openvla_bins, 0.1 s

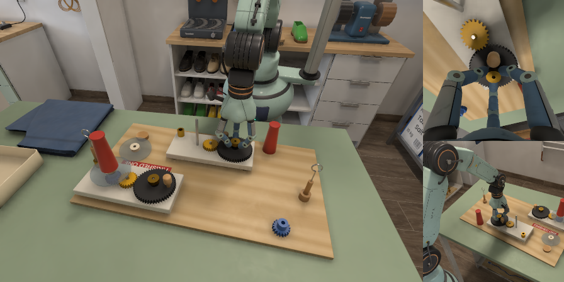R 67 0 655, -1 77 64, 92 -24 30, 21, tips 0 -19 146, 16 9 146, -16 9 146. Base. Camera 1318, 1 -76 -65

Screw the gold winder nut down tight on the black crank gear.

128 128 128 128 152 149 11 128 128 128 128 128 128 128 128 128 128 128 128
